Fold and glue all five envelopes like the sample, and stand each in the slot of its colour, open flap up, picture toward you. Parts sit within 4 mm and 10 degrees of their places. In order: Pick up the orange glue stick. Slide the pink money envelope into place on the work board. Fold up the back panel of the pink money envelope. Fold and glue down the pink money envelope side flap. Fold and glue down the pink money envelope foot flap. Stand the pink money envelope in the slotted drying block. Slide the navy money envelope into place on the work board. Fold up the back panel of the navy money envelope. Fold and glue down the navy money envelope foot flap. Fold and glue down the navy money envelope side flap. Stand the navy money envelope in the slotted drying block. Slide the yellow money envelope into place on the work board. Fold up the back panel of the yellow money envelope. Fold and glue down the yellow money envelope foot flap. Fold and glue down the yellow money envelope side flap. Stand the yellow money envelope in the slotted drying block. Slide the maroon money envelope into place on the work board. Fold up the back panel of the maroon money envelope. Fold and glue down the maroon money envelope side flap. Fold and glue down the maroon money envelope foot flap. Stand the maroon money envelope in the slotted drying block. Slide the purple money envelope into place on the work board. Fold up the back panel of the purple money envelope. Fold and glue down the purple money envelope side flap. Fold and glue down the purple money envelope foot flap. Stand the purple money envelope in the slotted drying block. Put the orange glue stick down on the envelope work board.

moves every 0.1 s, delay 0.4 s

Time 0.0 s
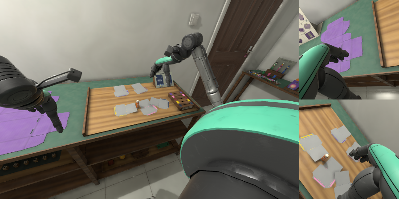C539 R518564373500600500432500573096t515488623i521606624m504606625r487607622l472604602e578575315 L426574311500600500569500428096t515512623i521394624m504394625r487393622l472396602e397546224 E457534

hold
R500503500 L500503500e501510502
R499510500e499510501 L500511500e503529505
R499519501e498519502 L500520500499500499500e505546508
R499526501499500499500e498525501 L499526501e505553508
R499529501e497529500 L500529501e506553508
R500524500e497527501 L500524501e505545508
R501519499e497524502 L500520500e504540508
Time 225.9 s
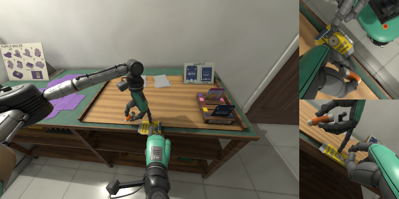C542 R497605302506585553512447584000t533578595i529610621m506540564r491538559l478537554e573597237 L470593328437578497426441533012t516468624i521441627m504442626r483358601l480463555e410546303 E518529

R513502514492489500500
R516502516490487500500
R515502516491486500500
R515502516491486500500
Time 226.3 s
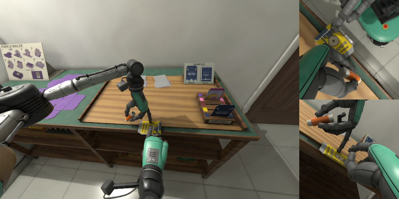C542 R496605302509584554514445583000t533578595i529610621m506540564r491538559l478537554e570597238 L470594328437578497426441533012t516468624i521441627m504442626r483358601l480463555e410546303 E518529

R515503516491486500500
R515502516491487500500
R514503516492488500500
R509506510495492500500
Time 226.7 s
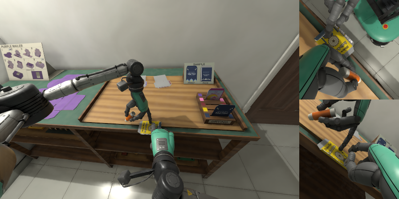C542 R502606307501590544498456590000t533578595i529610621m506540564r491538559l478537554e582592238 L470594328437578497426441533012t516468624i521441627m504442626r483358601l480463555e410546303 E518529

R503509503e506495500
R500511500
R500510500 L499502499
R500506500 L499495500
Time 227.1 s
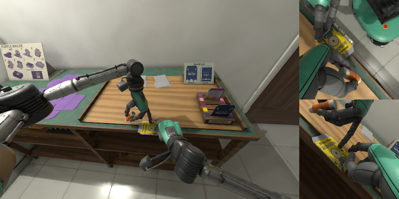C542 R507608314494595532480468593000t533578595i529610621m506540564r491538559l478537554e591585239 L470594328437578497426441533012t516468624i521441627m504442626r483358601l480463555e410546303 E518529

R500504500i500498501 L500487501
L502487504r499502502
R500503501i500496502 L502493507
R501502508 L501497508r500501501
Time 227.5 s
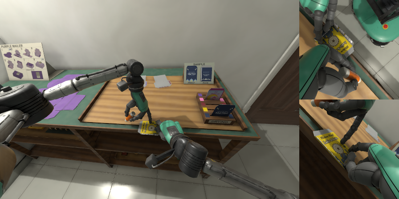C542 R508611314493595531478469592000t533578595i529611620m506540564r491538559l478537554e593584238 L470593328437578497426441533012t516468624i521441627m504442626r483358601l480463555e410546303 E518529

R502502516i499494502 L501497509
R502503520 L502498509
R503503519i499495502 L502499508
R502504512i499495502 L501505505
